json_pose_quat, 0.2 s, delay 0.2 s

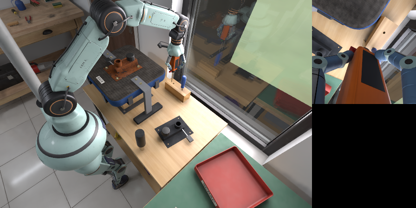R 596 -75 294, -2 -1 -100, 100 1 -2, 41, tips 0 -27 146, 25 14 146, -26 13 146. Base. Camera 12 -586 916, 40 46 -79, 75 -66 0
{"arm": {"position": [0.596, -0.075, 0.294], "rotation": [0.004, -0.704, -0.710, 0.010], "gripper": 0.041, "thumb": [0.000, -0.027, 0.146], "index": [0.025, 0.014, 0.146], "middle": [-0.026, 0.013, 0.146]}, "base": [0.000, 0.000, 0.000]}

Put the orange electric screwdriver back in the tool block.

{"arm": {"position": [0.663, -0.036, 0.251], "rotation": [0.001, -0.704, -0.710, 0.007], "gripper": 0.027, "thumb": [0.000, -0.002, 0.134], "index": [-0.007, -0.004, 0.127], "middle": [0.006, -0.004, 0.128]}}
